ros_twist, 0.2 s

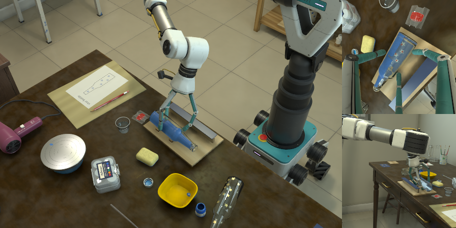R 556 -191 39, 41 -2 -91, -91 3 -41, 85, tips 0 -49 199, 43 24 199, -43 24 199. Camera 1181 463 1087, -47 -48 -74, -70 72 -3

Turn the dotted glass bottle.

twist: {linear: {x: 0.000, y: 0.000, z: 0.000}, angular: {x: 0.00, y: 0.00, z: 0.00}}
gripper: {position: 0.078}
thumb: {thumb_x: 0.000, thumb_y: 0.016, thumb_z: 0.000}
index: {index_x: -0.012, index_y: -0.004, index_z: 0.000}
middle: {middle_x: 0.019, middle_y: -0.007, middle_z: 0.000}
